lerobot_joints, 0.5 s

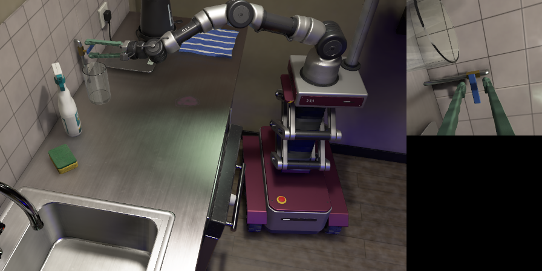R joints 87 67 26 50 -140 36 -147, 150 -941 1062, -15 -98 -9, -2 -9 100, 42. Torso joints 147. Camera 1503 -501 1940, -71 0 -70, -2 100 2
{"j1.pos": 87.5, "j2.pos": 67.1, "j3.pos": 26.4, "j4.pos": 50.5, "j5.pos": -139.7, "j6.pos": 36.5, "j7.pos": -147.3, "grip.pos": 44, "t1.pos": 146.6}

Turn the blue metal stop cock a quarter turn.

{"j1.pos": 87.6, "j2.pos": 67.0, "j3.pos": 26.2, "j4.pos": 50.9, "j5.pos": -141.0, "j6.pos": 36.3, "j7.pos": -146.1, "grip.pos": 2, "t1.pos": 146.6}
